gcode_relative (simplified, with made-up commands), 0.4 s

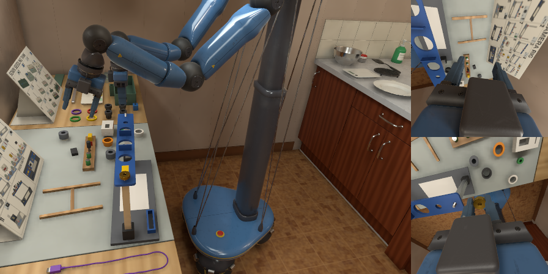R 560 86 277, -1 0 -100, -8 -100 0, 27. L 694 337 368, 32 -8 -94, 93 -14 33, 67. Base. Camera 589 1246 813, -27 -81 -52, -96 26 8

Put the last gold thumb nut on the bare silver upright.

T1 G91 G1 X-4.2 Y60.7 Z12.4 A0.0 B-0.6 C0.6 S0.0
